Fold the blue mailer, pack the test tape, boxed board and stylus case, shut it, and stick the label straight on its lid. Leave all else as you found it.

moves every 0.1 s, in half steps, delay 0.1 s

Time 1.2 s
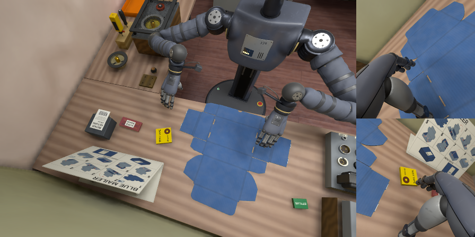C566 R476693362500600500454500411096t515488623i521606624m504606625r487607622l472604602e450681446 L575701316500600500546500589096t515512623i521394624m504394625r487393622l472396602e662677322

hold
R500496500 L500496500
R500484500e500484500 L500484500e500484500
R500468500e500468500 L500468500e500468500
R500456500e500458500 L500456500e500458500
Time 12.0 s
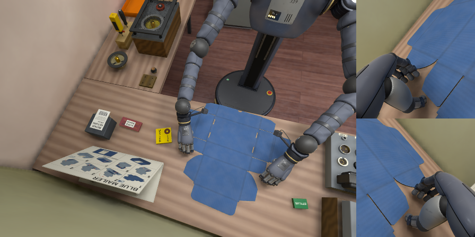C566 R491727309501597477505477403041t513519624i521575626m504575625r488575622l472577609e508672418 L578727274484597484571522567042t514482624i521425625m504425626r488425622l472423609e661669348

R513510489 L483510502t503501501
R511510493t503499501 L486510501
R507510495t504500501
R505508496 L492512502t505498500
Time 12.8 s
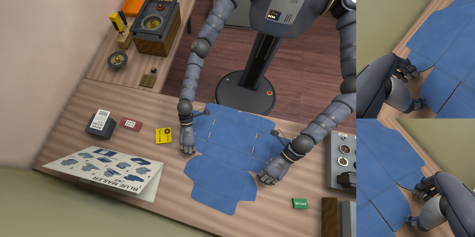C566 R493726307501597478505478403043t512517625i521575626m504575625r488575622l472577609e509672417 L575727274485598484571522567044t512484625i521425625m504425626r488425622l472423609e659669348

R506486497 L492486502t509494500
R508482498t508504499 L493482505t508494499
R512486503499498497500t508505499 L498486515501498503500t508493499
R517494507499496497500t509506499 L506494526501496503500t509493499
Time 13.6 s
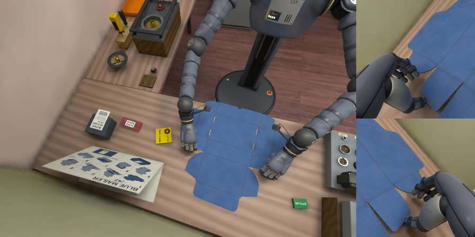C566 R495724310501597478509478403043t513516625i521575626m504575625r488575622l472577609e504674422 L579724280485598484569522569041t513482624i521425625m504425626r488425622l472423609e668670350

R527498521499494497500t511508499 L518496549502492501500
R527498521499494497500 L516496548502492501500t510494500
R527498521499492497500 L515496550501492503500
R527498521499492497500t511507499 L515496550502492504500t511494499
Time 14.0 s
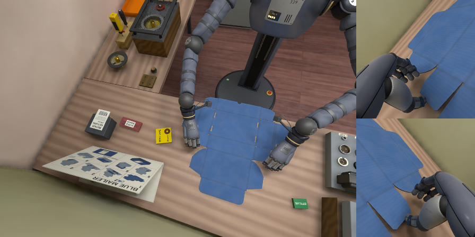C566 R498723315502597478514477404041t513519624i521575626m504575625r488575622l472577609e501676428 L584723290487598482565522573041t513481624i521425625m504425626r488425622l472423609e677672353

R527498518 L512496544502494504500
R522498513501496498500t512507499 L506496534501496503500
R520494505t512506499 L496492523t511494499
R519486499 L488484514t512494499
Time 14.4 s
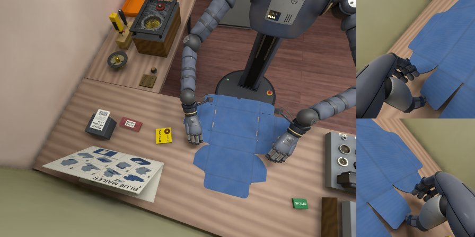C566 R502722320503597478519478404040t513519624i521575626m504575625r488575622l472577609e499677432 L588723298487598482562522575040t514481624i521425625m504425626r488425622l472423609e683674356

R521480496t513506499 L483478509t512494499
R524478495 L479476509
R524482495t514506499 L479478509t513494499
R521488496 L480484507
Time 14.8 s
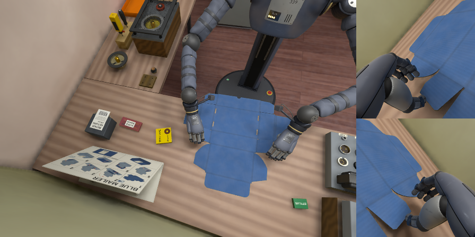C566 R503718320503598478519478404040t513519624i521575626m504575625r488575622l472577609e498676432 L587719299488598482562522576041t513481624i521425625m504425626r488425622l472423609e683673355

L484494507
R512504495t514505499 L488500505t513494499
hold
Lt514495500
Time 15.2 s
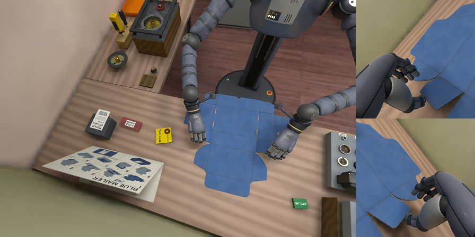C566 R505715319503598478519478404039t515520624i521575626m504575625r488575622l472577609e498676432 L586716299488598482562522575040t514480624i521425625m504425626r488425622l472423609e682672355

Rt513504500
R508510498 L492506502
R498508499t513503500 L501504498t514496499
R487510499 L508506493
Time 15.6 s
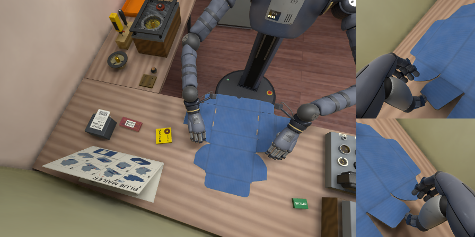C566 R505715319503598478519478404039t515520624i521575626m504575625r488575622l472577609e497676431 L586716299488598482562522575040t515480624i521425625m504425626r488425622l472423609e682672355

R477516500 L517516491t511496499
R475524504499502497500t507501500 L519528490t507497499
R478536506 L517536494t504497500
R486540504t502500500 L513538498t502498500
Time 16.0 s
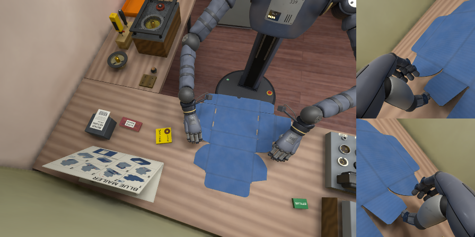C566 R499719320504598478519478404038t525522624i521575626m504575625r488575622l472577609e498676432 L590720297487598482562522576038t525479624i521425625m504425626r488425622l472423609e686673356

R495534501t500499500 L503532502t500499500
R503522499t498499500 L495520501t498501500
R510512499t497498500 L489508503t497501500
R513502498t496499500 L488500505t496501500
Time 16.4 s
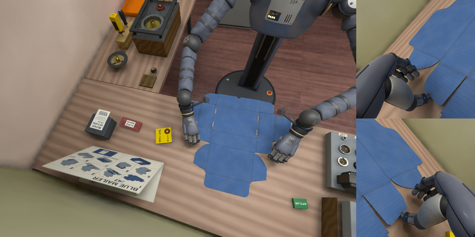C566 R498725320504598478518478404039t524520625i521575626m504575625r488575622l472577609e499678432 L591725297486598482562522576038t523479624i521425625m504425626r488425622l472423609e685674357

R511492497t495499500 L489494503t496500500
R511484497499500497500t496500500 L489486503501500503500t497500500e495490493
R515476495500498493500t497501500 L485474503504500505500
R521468491501496487500 L479466504508502509500
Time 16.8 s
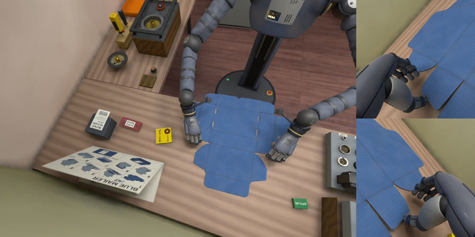C566 R501724320505597478518478404042t515518625i521575626m504575625r488575622l472577609e499678432 L588724298486597483561522576041t515481624i521425625m504425626r488425622l472423609e684674357

R532464489503496479500t501503500 L467464509515506518500
R543464486504494472500t505504500 L456466509517506522500
R554472483506494473500t509506500 L445472512517506522500t510495501
R562488481504496477500t515509500 L437486517513504517500t515492501
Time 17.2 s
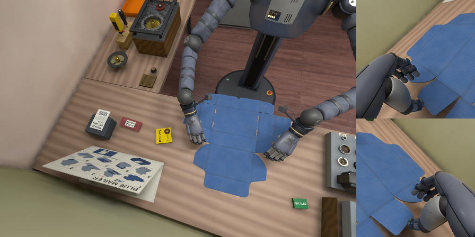C566 R506716318518596480519477404046t504513624i521575626m504575625r488575622l472577609e500676428 L583716299476597492561522576046t504486623i521425625m504425626r488425622l472423609e683671354

R568510479t520511500e518508485 L431506520509502512500t521489501
R572534479t524514501 L425528521t525485501
R570562478t526515501 L423554520t529483502
R551578476t513504500 L432586514503498502500t529485500
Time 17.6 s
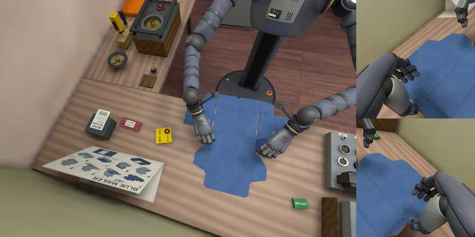C566 R522712316526595483520478405033t520526622i521575626m504575625r488575622l472577609e505676423 L570709304468595498562523575037t512477623i521425625m504425626r488425622l472423609e672673352

R535552479t506500500 L451572501t509500500
R534534494498500499500t502499501 L471536511t504501500
R526522503t500497501 L488524514t502504501
R513520501t498495501 L493520505t500506502
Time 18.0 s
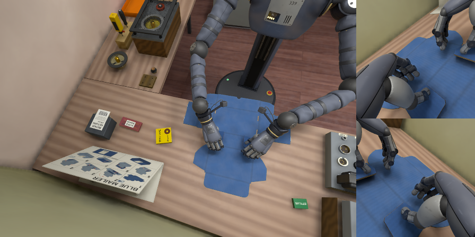C566 R528723312528595484518478404033t527526623i521575626m504575625r488575622l472577609e509679422 L560723304468595499562522576032t528473623i521425625m504425626r488425622l472423609e665678354

R502518497t496495501 Lt497507502
R497504498t494494501 L498504496t495506501
R489488503t492495501 L508490498t493506501
R476472505t490495501 L523472492t491506501
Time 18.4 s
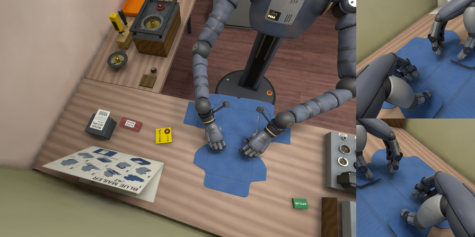C566 R530725312528594483518478404037t525522624i521575626m504575625r488575622l472577609e510680422 L559725305467594498561523576037t527477624i521425625m504425626r488425622l472423609e664680355

R457452510t490497500 L543452486t490504500e543468486
R442448517t492498500 L560448484t490502500
R427458522t497500500 L576458481t495500499
R421476533t501501500 L585476489t499498500
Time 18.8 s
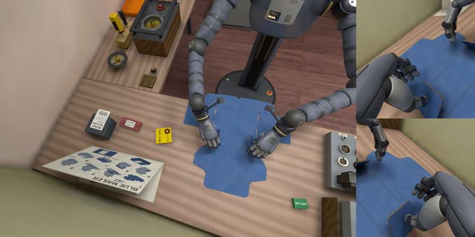C566 R522716314528595483518478404042t513518625i521575626m504575625r488575622l472577609e505677424 L567716303468595498561523576043t515483625i521425625m504425626r488425622l472423609e672674353

R420496553498500503500t503502500 L595496507498500496500t502498500
R433512575496502507500e453512581 L594512534493498496500
R465516596491504508500 L576516568488496497500
R494514610486504508500 L557514593485496498500
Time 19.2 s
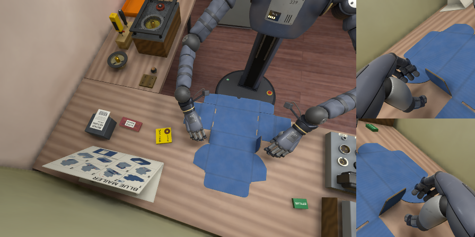C566 R505715324525595481518477405041t514519625i521575626m504575625r488575622l472577609e496677435 L587715304469595495561523576041t515481625i521425625m504425626r488425622l472423609e690670357

R512512615483504509500 L546512603482496499500
R517512614483504509500 L543512606479496500500
R521512612483504509500 L541514605481496501500e552514558
R519512611483504509500 L541514605482496499500e546510557
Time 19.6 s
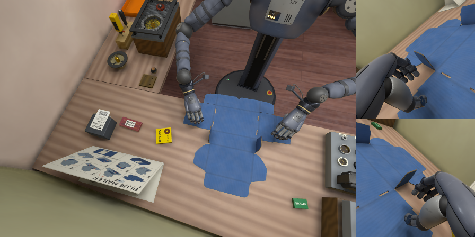C566 R505717348518594470517467407041t515519625i521575626m504575625r488575622l472577609e488681464 L597717325470594481559533574041t515481625i521425625m504425626r488425622l472423609e705674370

R518512608485504510500 L539512604482496499500e540512558
R517510598486502508500 L535510592482496499500e534512557
R513508573490502506500 L526508566487498499500e523508541
R509506544494502503500 L516506540491498499500e514504524
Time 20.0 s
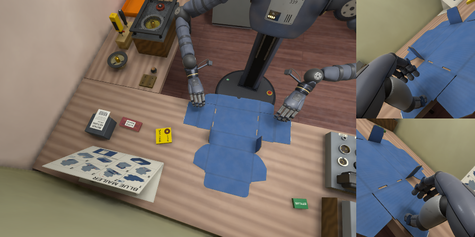C566 R508719371510590458517457411041t515519625i521575626m504575625r488575622l472577609e487676490 L606719347471590468556543571041t515481625i521425625m504425626r488425622l472423609e714677383

L506504517e506502510
R501502503 Le502502504
hold
hold
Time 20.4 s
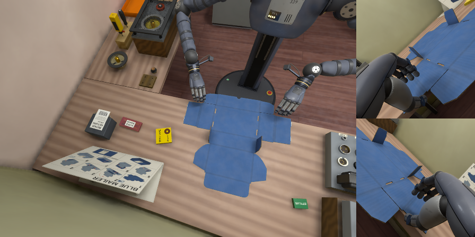C566 R509720376508589455517454413041t515519625i521575626m504575625r488575622l472577609e488675496 L608720352472589464556546569041t515481625i521425625m504425626r488425622l472423609e716677386

R502510501 L500510500
R502522501 L497524501
R503536502 L495536501500502500500
R506540501 L494540503
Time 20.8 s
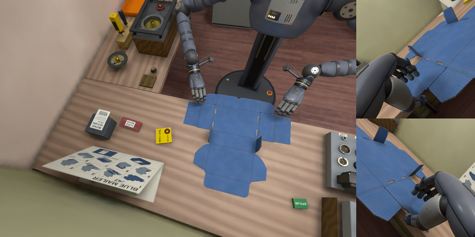C566 R509722377509589455517454413041t515519625i521575626m504575625r488575622l472577609e488676496 L607722352472589464556545569041t515481625i521425625m504425626r488425622l472423609e715679387

R512532500 L490532506
R517520498 L485518505
R515508497 L484506504
R514500496 L486500504
